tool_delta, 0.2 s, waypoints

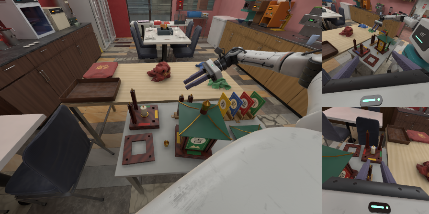R 146 355 533, -81 59 -5, -6 0 100, 40. L -383 173 86, 73 44 52, 66 -29 -69, 128. Base. Head -32 45. Camera 609, 0 71 71, 100 0 0

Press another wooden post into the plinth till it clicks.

R465491471500501500500 L500500500 B500500500 E501500
